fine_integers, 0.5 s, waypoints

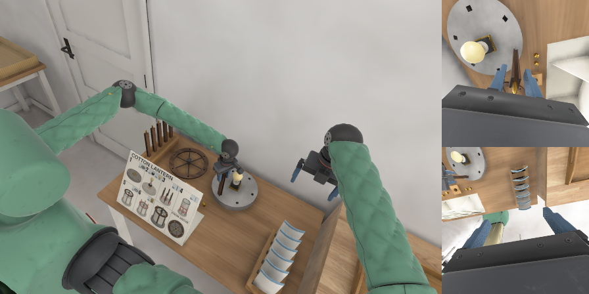R 570 -552 1350, 0 0 -100, 0 -100 0, 110. L 719 -202 959, 0 0 -100, -90 44 0, 36. Base. Camera 2 -463 1981, 63 26 -73, 49 -86 11
56977,-55150,134966,-31402,3,30,11000,71912,-20200,95884,-16627,26653,24,3603,0,0,0

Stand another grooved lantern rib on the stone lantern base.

56931,-55174,134978,-31406,3,41,11000,71912,-18809,103599,-15517,27322,77,4003,-2,0,1
